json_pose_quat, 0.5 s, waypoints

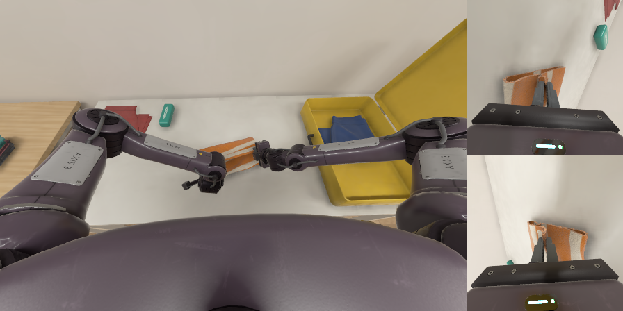R 518 -133 55, 66 20 -72, -69 -20 -69, 4. L 446 107 53, 67 20 -72, 69 21 70, 5. Base. Head -3 60. Camera 122 -4 705, 50 -3 -87, -5 -100 0
{"right": {"position": [0.518, -0.133, 0.055], "rotation": [0.302, -0.743, 0.555, -0.222], "gripper": 0.004}, "left": {"position": [0.446, 0.107, 0.053], "rotation": [0.226, 0.553, 0.744, 0.300], "gripper": 0.005}, "base": [0.000, 0.000, 0.000], "head": [-0.052, 1.048]}

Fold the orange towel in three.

{"right": {"position": [0.500, -0.139, 0.042], "rotation": [0.314, -0.739, 0.548, -0.232], "gripper": 0.000}, "left": {"position": [0.426, 0.100, 0.038], "rotation": [0.233, 0.551, 0.739, 0.310], "gripper": 0.007}}
